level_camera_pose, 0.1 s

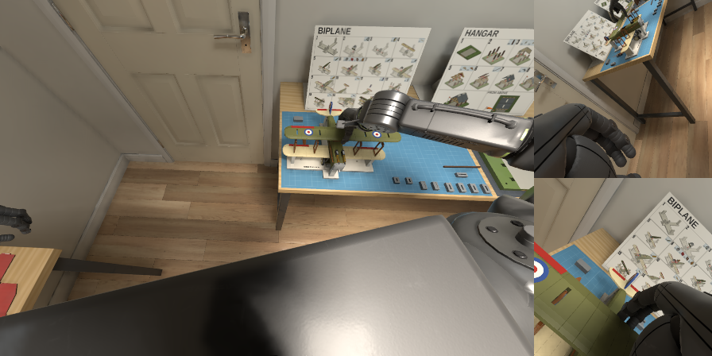R 234 462 405, -1 100 0, 4 0 100, 49, tips 13 10 105, 20 71 106, 5 71 105, -8 35 47, -18 35 43. L -491 381 84, 0 100 0, -74 0 -68, 14, tips 12 -26 104, 20 -53 105, 5 -53 105, -8 -34 55, -18 -33 50. Base. Head -12 62. Camera 1424, 0 88 47, 100 0 0
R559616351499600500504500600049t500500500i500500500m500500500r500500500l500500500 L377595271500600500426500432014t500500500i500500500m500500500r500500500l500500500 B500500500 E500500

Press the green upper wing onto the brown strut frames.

R559618351500600500505500600034t501512499i500494500m500494499 Lt500501499i500499500m500501500r500500501l501500499
